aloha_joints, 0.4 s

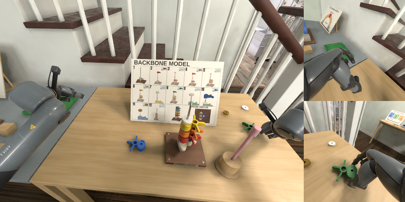R joints 38 105 -54 108 -120 53 -69, 526 -455 780, 32 19 -93, 38 -92 -6, 26, tips 17 16 124, 26 73 125, 6 44 75, -13 40 67. L joints 5 53 0 130 22 -79 115, 583 354 921, 66 -39 -64, -42 -90 11, 26, tips 17 -17 108, 27 -76 110, 6 -44 75, -13 -41 66. Torso joints 494. Base. Head 3 39. Camera 136 4 1260, 77 4 -63, 5 -100 0
[0.086, 0.923, 0.007, 2.266, 0.382, -1.384, 2.004, 0.27, 0.017, -0.017, 0.108, 0.027, -0.076, 0.110, 0.006, -0.044, 0.075, -0.013, -0.041, 0.066, 0.658, 1.827, -0.937, 1.891, -2.103, 0.932, -1.198, 0.28, 0.017, 0.016, 0.124, 0.026, 0.073, 0.125, 0.006, 0.044, 0.075, -0.013, 0.040, 0.067, 0.494, 0.000, 0.000, 0.000, 0.051, 0.685]

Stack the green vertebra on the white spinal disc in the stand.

[0.085, 0.923, 0.008, 2.266, 0.382, -1.384, 2.004, 0.28, 0.017, -0.017, 0.108, 0.027, -0.076, 0.110, 0.006, -0.044, 0.075, -0.013, -0.041, 0.066, 0.658, 1.828, -0.936, 1.891, -2.103, 0.933, -1.197, 0.09, 0.018, 0.034, 0.120, 0.025, 0.057, 0.120, 0.006, 0.044, 0.070, -0.013, 0.040, 0.061, 0.494, 0.000, 0.000, 0.000, 0.051, 0.685]
